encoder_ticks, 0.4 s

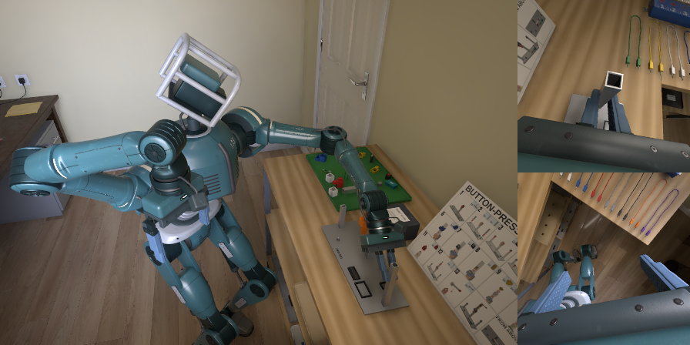R joints 2 132 25 98 -43 105 -156, 328 -351 437, 0 0 -100, 0 -100 0, 110. L joints 86 27 -96 72 -92 39 2, 657 51 125, 48 -48 -73, -70 -71 0, 15. Torso joints 346. Base. Camera 748 -670 916, -49 67 -56, 82 57 -4
2071,3549,2338,3165,1562,3239,271,110,3029,2350,959,2869,1000,2492,2067,15,346,0,0,2048

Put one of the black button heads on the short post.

2071,3548,2337,3166,1561,3238,271,110,3032,2347,960,2862,1006,2501,2062,30,346,0,0,2048
